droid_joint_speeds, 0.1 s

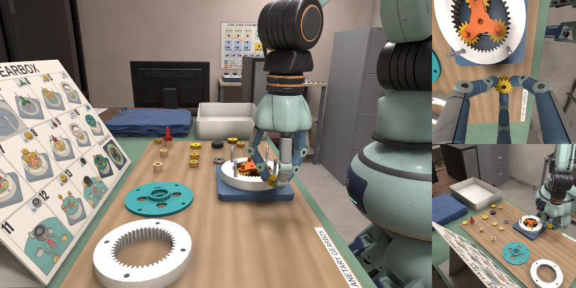R joints -42 15 128 -10 32 -110, 264 249 75, 0 0 -100, -94 35 0, 25, tips 0 -20 146, 17 10 146, -18 10 146. Torso joints 270. Base. Camera 286 726 288, 18 -93 -31, -98 -19 1

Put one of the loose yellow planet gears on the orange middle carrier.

[0.15, -0.19, -0.04, 0.07, 0.21, 0.75, 0.93, 0.000, 0.000, 0.000, 0.000, 0.000, 0.000, 0.000, 0.000, 0.000, 0.000, 0.000, 0.000, 0.00]
